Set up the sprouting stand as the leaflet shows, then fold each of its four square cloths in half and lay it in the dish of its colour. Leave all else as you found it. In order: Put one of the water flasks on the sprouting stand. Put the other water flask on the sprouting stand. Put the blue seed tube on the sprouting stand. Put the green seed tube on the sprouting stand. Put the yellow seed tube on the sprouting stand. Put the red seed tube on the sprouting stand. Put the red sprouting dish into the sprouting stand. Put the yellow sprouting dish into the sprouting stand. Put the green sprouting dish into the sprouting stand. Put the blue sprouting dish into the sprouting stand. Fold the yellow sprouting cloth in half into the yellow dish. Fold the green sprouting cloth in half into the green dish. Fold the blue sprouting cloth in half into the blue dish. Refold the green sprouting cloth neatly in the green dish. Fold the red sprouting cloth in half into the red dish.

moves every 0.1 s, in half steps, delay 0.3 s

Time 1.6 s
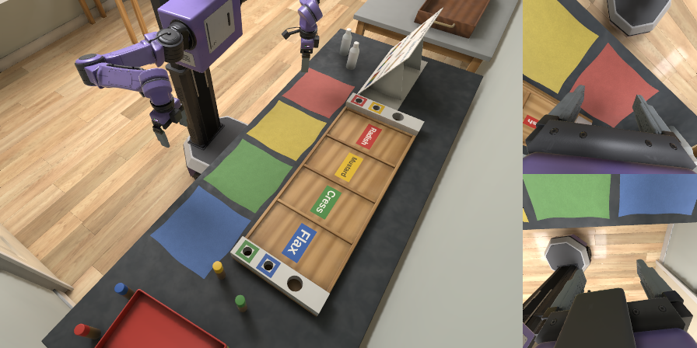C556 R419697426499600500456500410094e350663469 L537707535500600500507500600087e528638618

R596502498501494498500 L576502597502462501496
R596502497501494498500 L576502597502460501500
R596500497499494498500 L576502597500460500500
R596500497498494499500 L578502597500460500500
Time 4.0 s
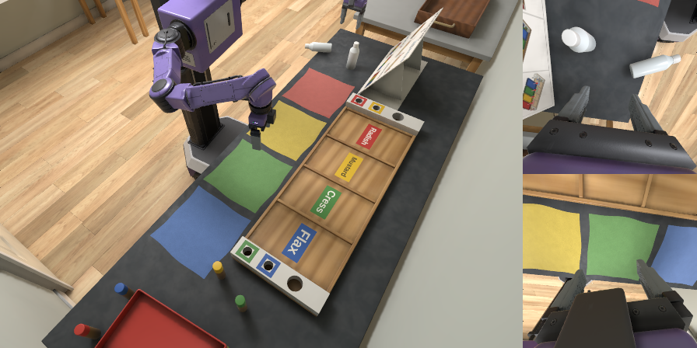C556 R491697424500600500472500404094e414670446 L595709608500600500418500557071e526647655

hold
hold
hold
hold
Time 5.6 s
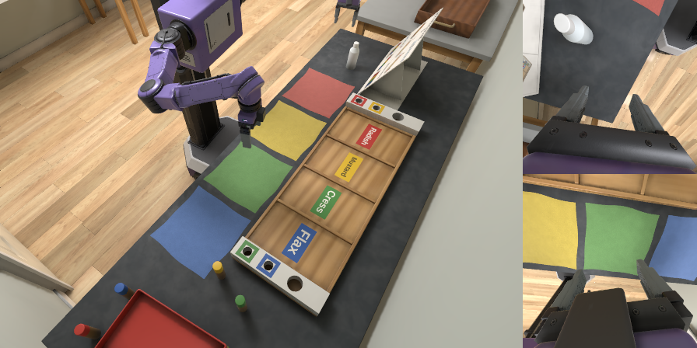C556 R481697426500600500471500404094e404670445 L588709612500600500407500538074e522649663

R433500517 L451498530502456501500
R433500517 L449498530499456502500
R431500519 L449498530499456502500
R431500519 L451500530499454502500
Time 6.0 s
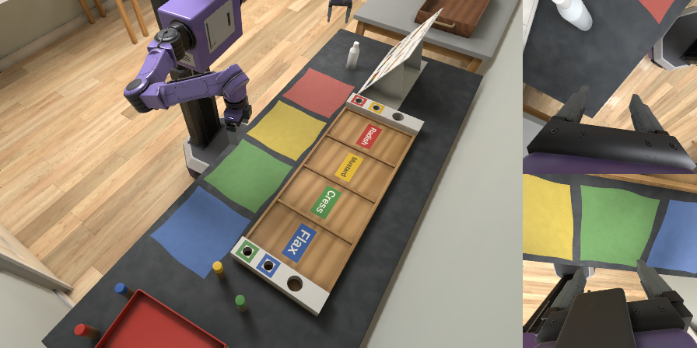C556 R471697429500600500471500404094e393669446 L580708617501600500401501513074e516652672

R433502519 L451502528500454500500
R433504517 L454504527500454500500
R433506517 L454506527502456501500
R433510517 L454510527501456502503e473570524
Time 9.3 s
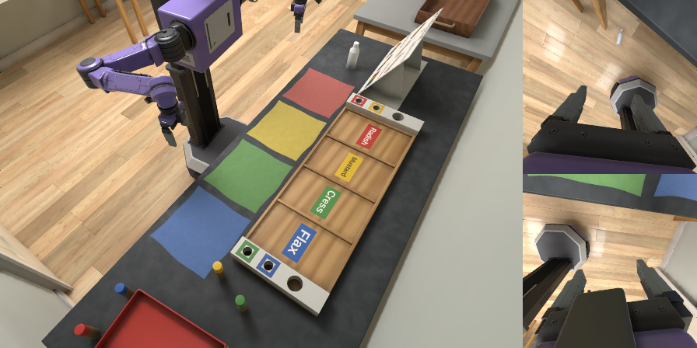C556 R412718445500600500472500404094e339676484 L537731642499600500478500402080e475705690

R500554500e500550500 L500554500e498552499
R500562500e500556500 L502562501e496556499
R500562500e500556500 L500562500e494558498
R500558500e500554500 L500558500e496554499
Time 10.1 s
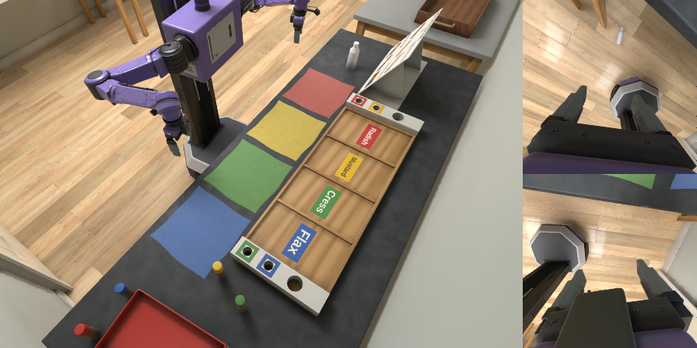C556 R413734445500600500472500404094e339691484 L537746642499600500478500402080e474719689

R500556500e500556500 L500556500e500556500
R500554500e500556500 L500554500e500556500
R500554500e500556500 L500554500e500556500
R500554500e500554500 L500552500e500554500
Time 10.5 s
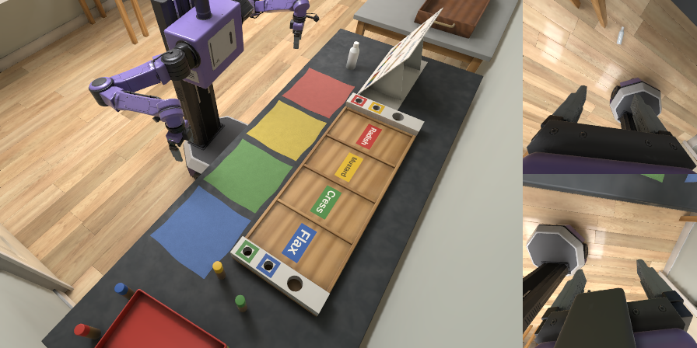C556 R413742445500600500472500404094e339699484 L537755642499600500478500402080e474728689

R500552500e500552500 L500552500e500554500
R500552500e500552500 L500552500e500552500
R500552500e500552500 L500552500e500552500
R500552500e500552500 L500552500e500552500
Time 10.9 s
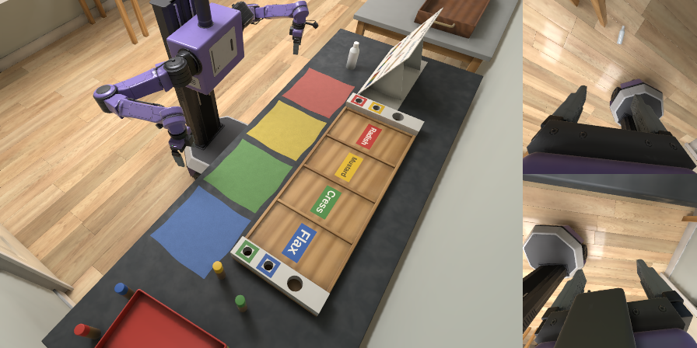C556 R413751445500600500472500404094e339708484 L537764642499600500478500402080e474737689

R500552500e500552500 L500552500e500552500
R500552500e500552500 L500552500e498552499
R500550500e500550500 L500550500e500550500
R500550500e500550500 L500550500e500550500
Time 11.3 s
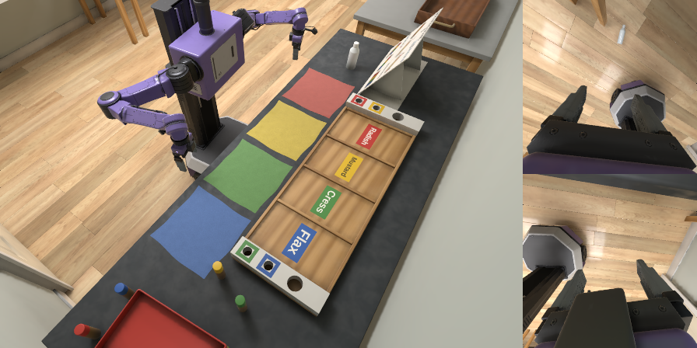C556 R413760445500600500472500404094e339716484 L537772642499600500478500402080e474745689

R500548500e501550498 L500548500e501550502
R500552500e500554500 L500552500e499554502
R500552500e500554500 L500554500e500554500
R500554500e500554500 L500554500e498554499
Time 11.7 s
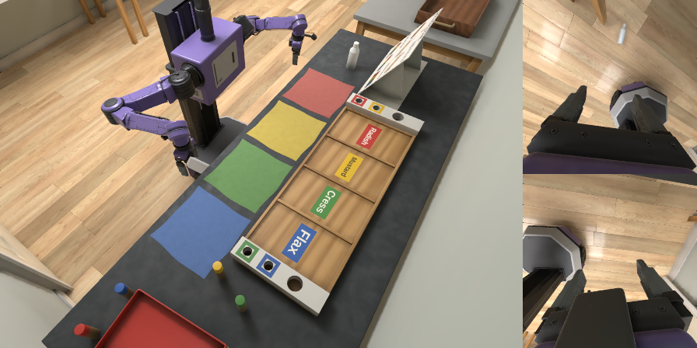C556 R413768445500600500472500404094e339725484 L537781642499600500478500402080e474753689

R500552500e500552500 L500552500e498552499
R500548500e500550500 L500548500e500550500
R500548500e500550500 L500548500e499550502
R500552500e500552500 L500552500e499552502
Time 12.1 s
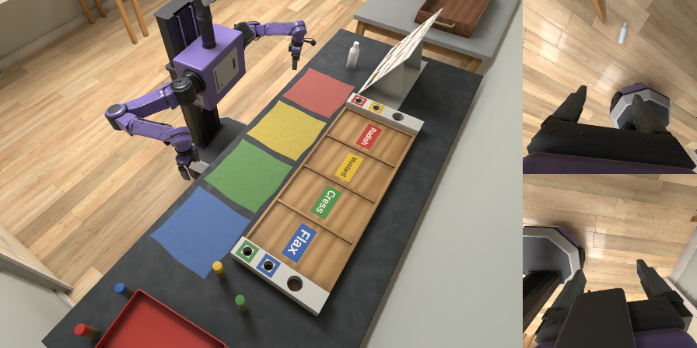C556 R413776445500600500472500404094e339733484 L537789642499600500478500402080e474762689

R500556500e500554500 L500556500e500554500
R500554500e500554500 L500554500e500554500
R500554500e500552500 L500552500e500554500
R500552500e500552500 L500552500e500554500
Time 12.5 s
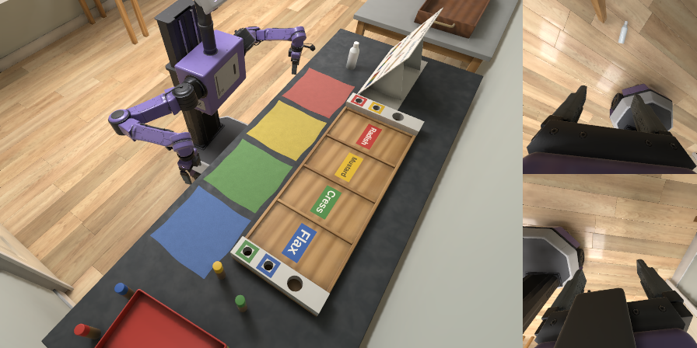C556 R413784445500600500471500404094e339742484 L537797642500600500478500402080e474770689

R500554500e500554500 L500552500e500554500
R500552500e500554500 L500552500e500552500
R500550500e500552500 L500550500e500550500
R500550500e500550500 L500550500e500550500
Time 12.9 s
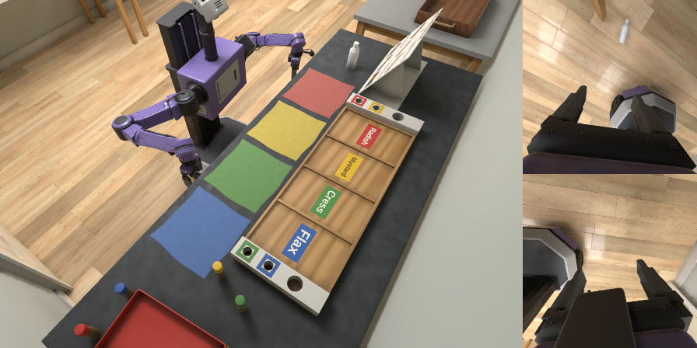C556 R413793445500600500472500404094e339750484 L537806642499600500478500402080e474779689

R500550500e500550500 L500550500e500550500
R500550500e500550500 L500552500e500552500
R500552500e500552500 L500552500e500552500
R500552500e500552500 L500552500e500552500
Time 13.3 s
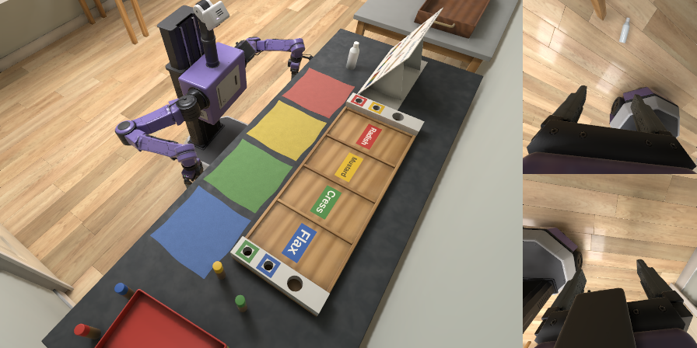C556 R413802445500600500472500404094e339759484 L537814642499600500478500402080e474787689

R500550500e500550500 L500548500e499550502
R500542500e501548498 L500544500e501548502
R500534500e501544498 L500536500e505542503
R500526500e501534498 L500526500e503532503
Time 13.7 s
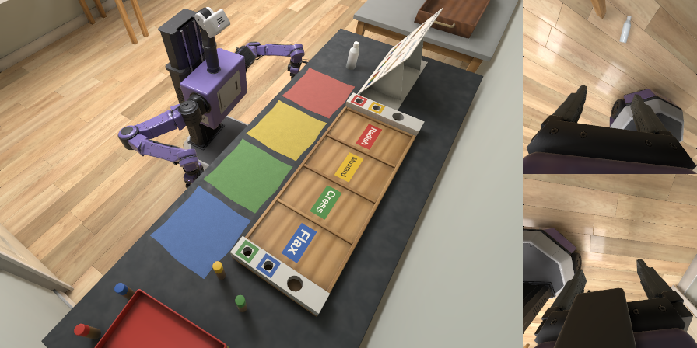C556 R413810445500600500472500404094e339767484 L537823642499600500478500402080e474796689

R500518500e501522498 L500516500e504520501
R500510500 Le500510500
hold
hold
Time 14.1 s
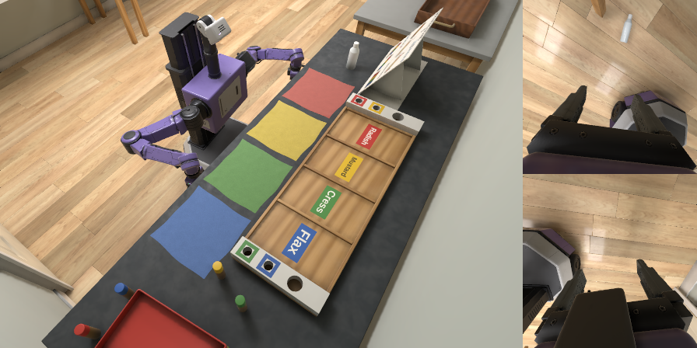C556 R413816445500600500471500404094e339774484 L537829642500600500478500402080e475803690

L500502500
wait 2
L500502500
R500506500e500506500 L500508500e498506499
R500514500e500514500 L500516500e498516499
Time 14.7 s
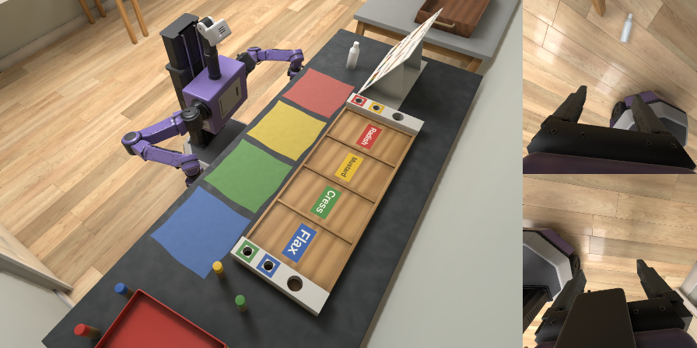C556 R413817445500600500472500404094e339775484 L537830642499600500478500402080e475804690

R500526500e500526500 L500526500e500526500
R500538500e500538500 L500536500e499538502
R500548500e500548500 L500546500e499548502
R500558500e500554500 L500558500e498556499
R500566500e499558502 L500568500e494560498
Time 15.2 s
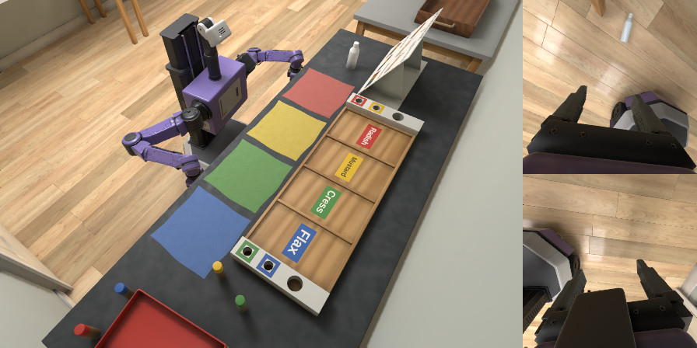C556 R413819445500600500471500404094e339777484 L537832642499600500478500402080e475806689

R500564500e499558502 L500566500e494558498
R500556500e500554500 L500556500e498554499
R500552500e500552500 L500550500e500552500
R500552500e500552500 L500552500e500552500
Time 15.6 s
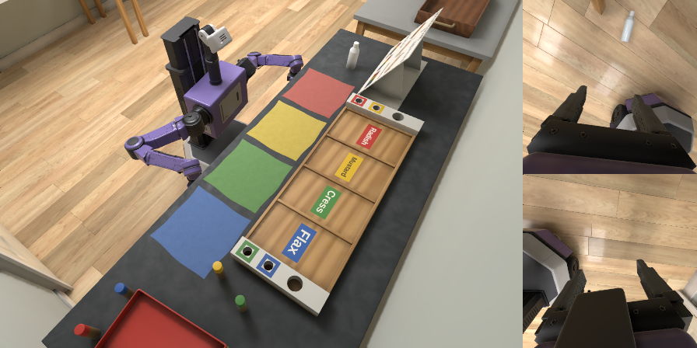C556 R413828445500600500472500404094e339785484 L537841642499600500478500402080e475814689

R500552500e500552500 L500552500e500552500
R500552500e500552500 L500552500e500552500
R500552500e500552500 L500552500e500554500
R500554500e500554500 L500552500e500554500
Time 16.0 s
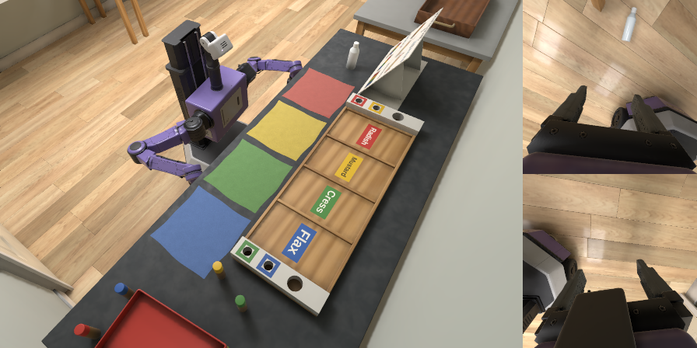C556 R413837445500600500472500404094e339794484 L537850642499600500478500402080e474823689

R500552500e500554500 L500552500e500554500
R500552500e500552500 L500552500e500552500
R500550500e500552500 L500552500e500552500
R500552500e500552500 L500552500e500552500
